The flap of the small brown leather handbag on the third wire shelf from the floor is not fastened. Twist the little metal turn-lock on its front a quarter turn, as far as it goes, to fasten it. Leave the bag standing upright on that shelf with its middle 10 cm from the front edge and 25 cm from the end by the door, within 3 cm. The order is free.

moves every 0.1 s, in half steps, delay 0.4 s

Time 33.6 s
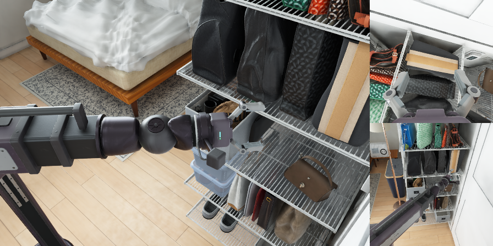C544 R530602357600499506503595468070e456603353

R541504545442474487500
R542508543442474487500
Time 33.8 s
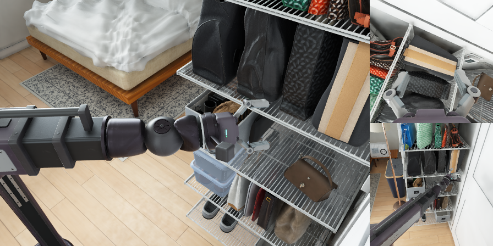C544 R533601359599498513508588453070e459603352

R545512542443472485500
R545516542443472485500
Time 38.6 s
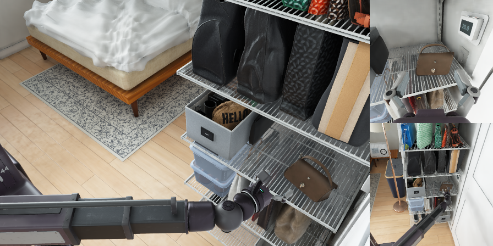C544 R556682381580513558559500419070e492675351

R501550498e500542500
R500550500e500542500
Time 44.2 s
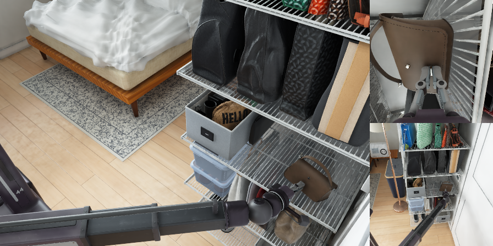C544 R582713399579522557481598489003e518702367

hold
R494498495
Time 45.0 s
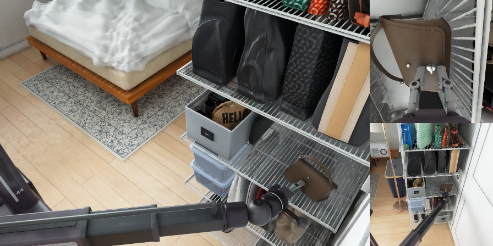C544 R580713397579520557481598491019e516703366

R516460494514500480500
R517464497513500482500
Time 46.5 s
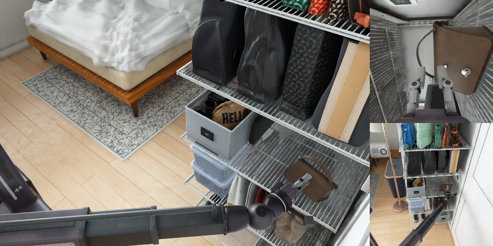C544 R582697394581496558503600502019e517699362

hold
hold
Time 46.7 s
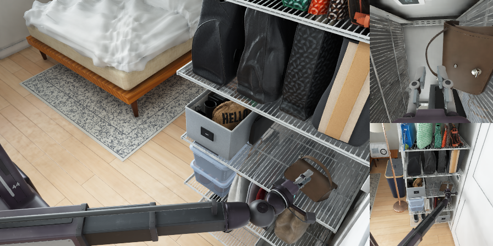C544 R582691394581496558503600502019e517692362

hold
R512496512501500498500
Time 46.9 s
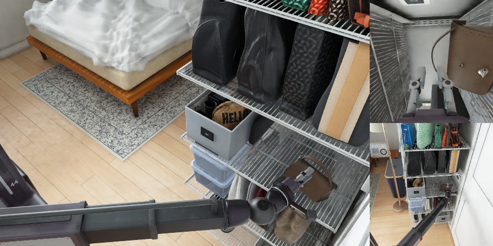C544 R582690394581496558503600502019e517692362

R525494522
R535498529501502498500
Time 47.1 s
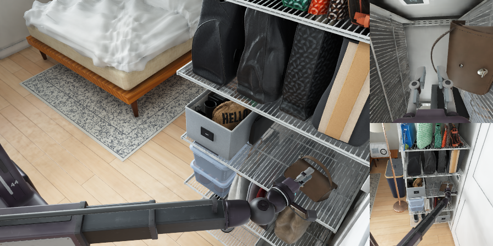C544 R582690394581496558503600502019e517692362

R538498528
R536500523
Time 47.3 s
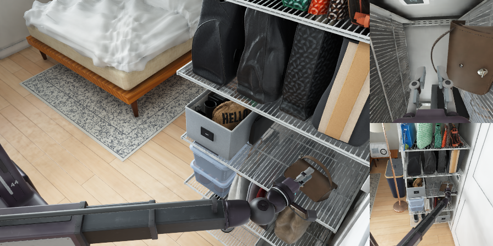C544 R582690394581496558503600502019e517692362

R529500518
R518500513
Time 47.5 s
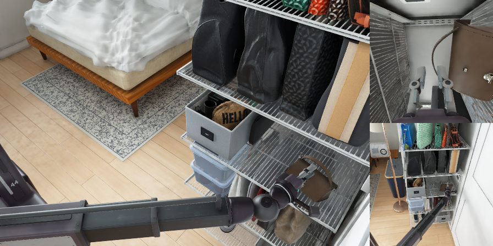C544 R585690397581495558504600503019e520692364

R509500509
hold
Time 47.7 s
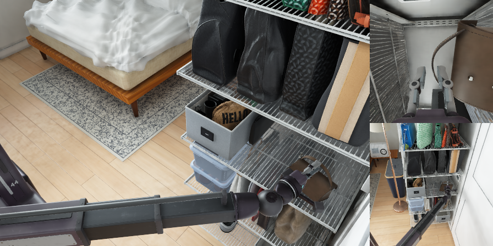C544 R590690400582495558505600503019e524692368

R502500501
R500500500500500500481
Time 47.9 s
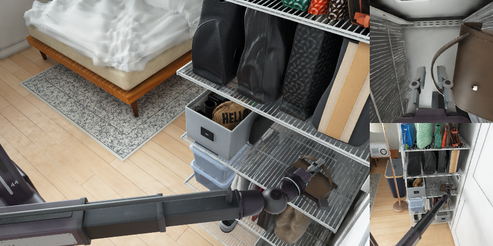C544 R593690402582495558505600503019e528692370

hold
hold
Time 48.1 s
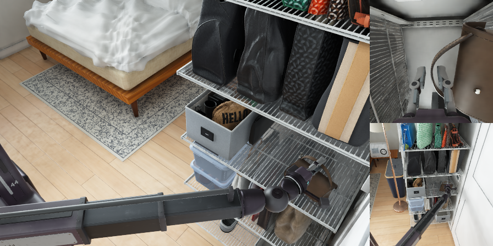C544 R593690403582495558504600503019e529692371

hold
hold
hold
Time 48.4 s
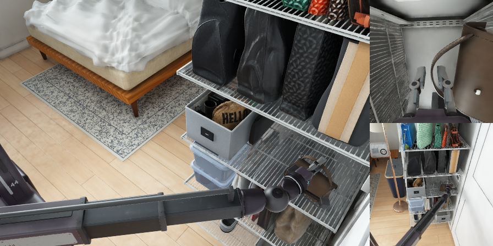C544 R593690403582495558504600503019e529692371

hold
R500494500503500499500
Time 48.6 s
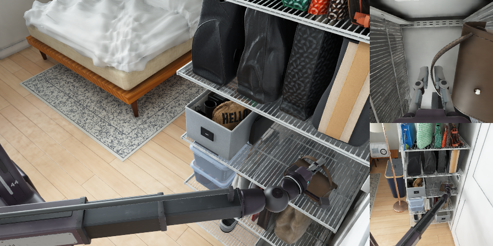C544 R593690403582495558504600503004e529692371

R500490500504500495500
R500484500505500494500
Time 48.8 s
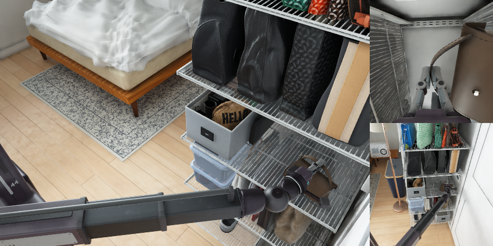C544 R593690403582495558504600503003e529692371

R499482497506500492500
R499486497505500494500
hold
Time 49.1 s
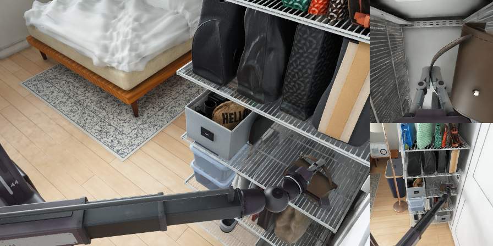C544 R593689403581494558505600504002e529692371

hold
hold
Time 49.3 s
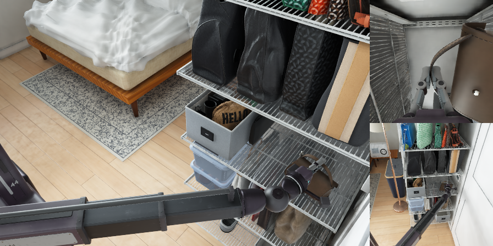C544 R593688403581491557507600505002e529692371

R488498517500496500500
R474498534500490500500
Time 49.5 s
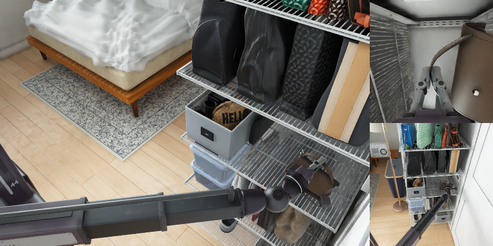C544 R593687402581488557510599507002e529692371

R456498553500484500500
R446500566500480500500
R440500574500480500500
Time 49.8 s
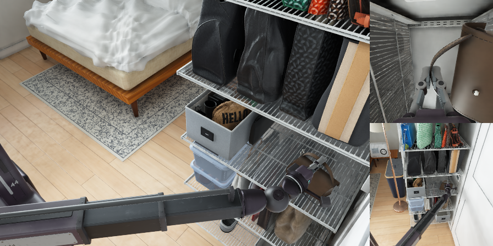C544 R593686402581488557510599507002e529692371

R442500570500480500500
R457506551497484503500
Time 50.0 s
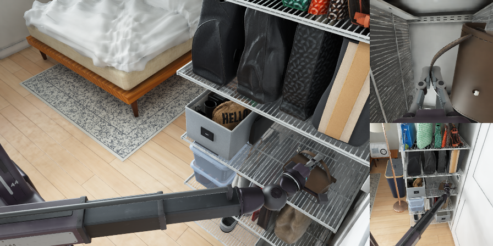C544 R591686406579488560510599507002e527692373

R474510532496490505500
R490510513496496505500
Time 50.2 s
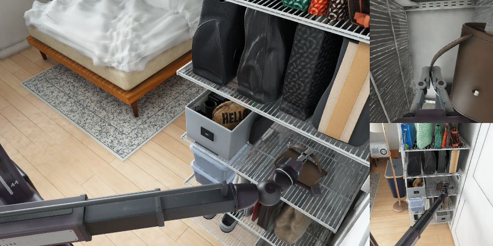C544 R583687415573488567509599508002e522692379

R497508503496498505500
R501506498497500503500
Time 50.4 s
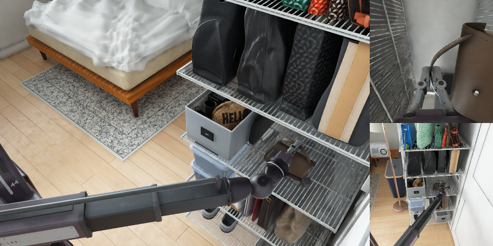C544 R578687421569488571508599509002e520692381

R501504498
hold
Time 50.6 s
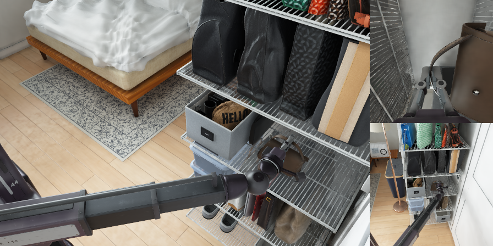C544 R575688425567491574506600507002e518692383

R500500500500500500500
hold
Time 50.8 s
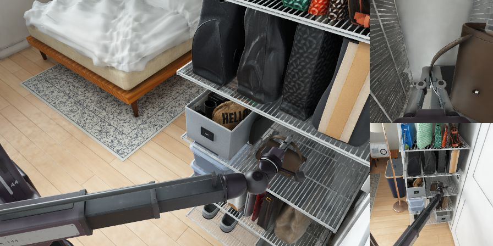C544 R575689426566493575505600505002e518692383

hold
R498500499500500500513
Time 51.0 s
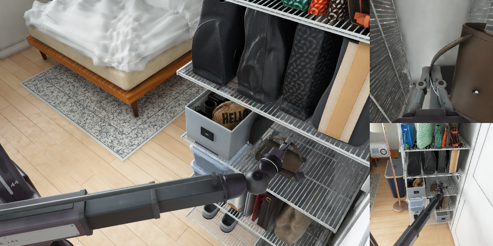C544 R575689425566494575504600505002e518692383

hold
hold
hold
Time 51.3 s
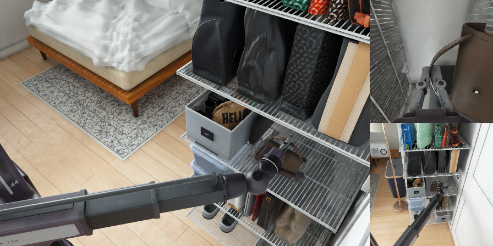C544 R575690426566494575504600504002e518692383

R499500497
R492500490
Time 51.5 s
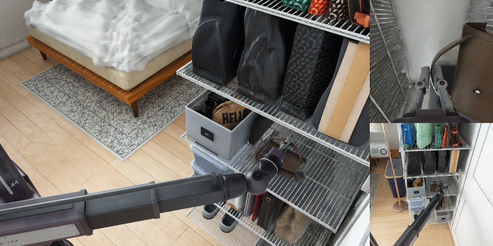C544 R574690426566494575504600504015e518692383

R481500478
R465500460
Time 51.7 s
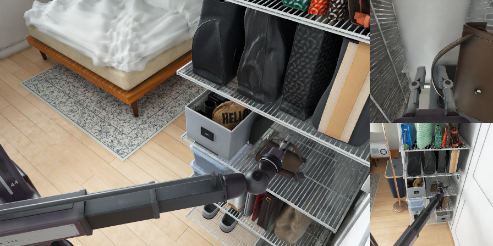C544 R574690425566494575504600504019e518692383

R450500445500500500526
R439500435
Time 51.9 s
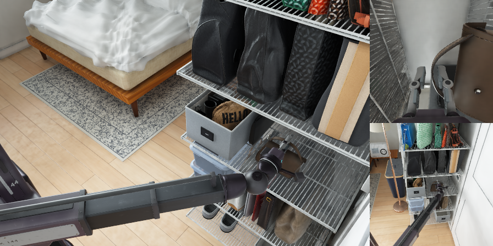C544 R574690425566494575504600504019e518692383

R435500431500500500540
R443500437500500500540
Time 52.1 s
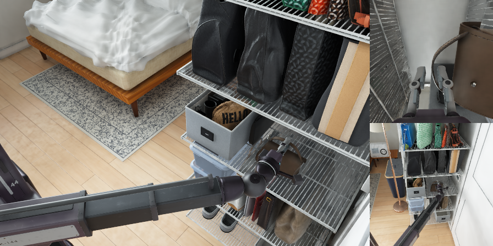C544 R572690422566494575504600504019e516692381

R455500449500500500530
R475500473
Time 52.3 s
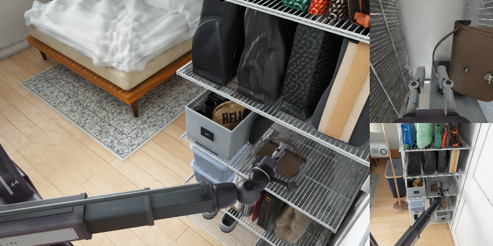C544 R565690415566494575504600504023e510692376

hold
hold
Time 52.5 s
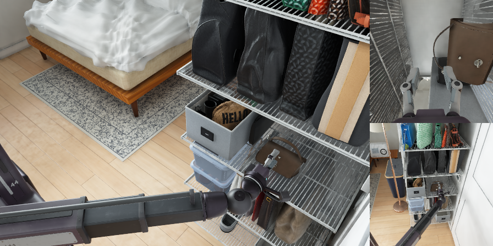C544 R558690407566494575504600504046e503692369

hold
hold
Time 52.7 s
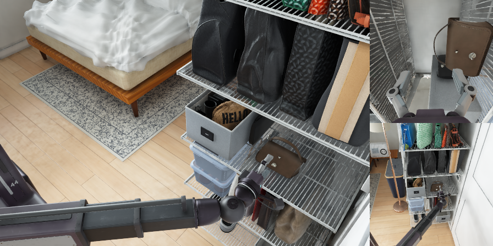C544 R554690402566494575504600504070e496692363

hold
hold
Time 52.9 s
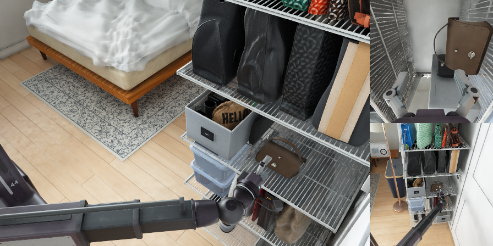C544 R554690402566494575504600504070e496692363

hold
hold
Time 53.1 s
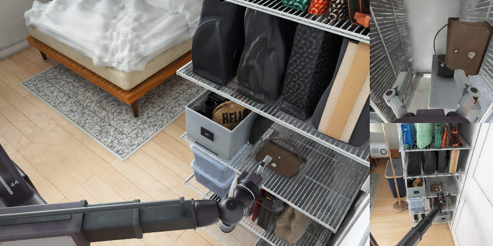C544 R554690402566494575504600504070e497692363

hold
hold
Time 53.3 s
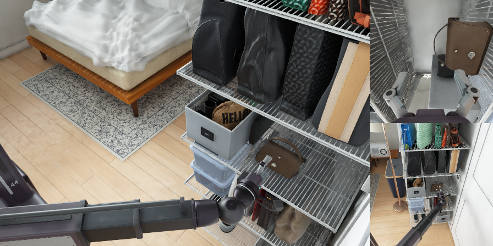C544 R554690402566494575504600504070e497692363

hold
hold
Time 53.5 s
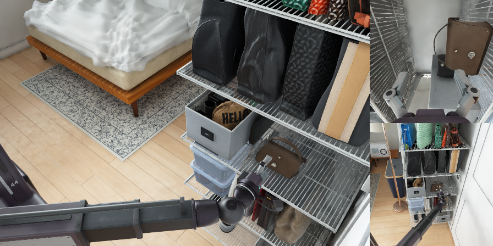C544 R554690402566494575504600504070e497692363

hold
hold
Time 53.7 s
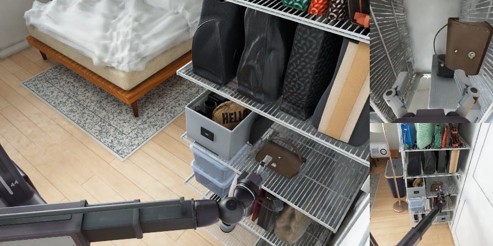C544 R554690402566494575504600504070e497692363

done
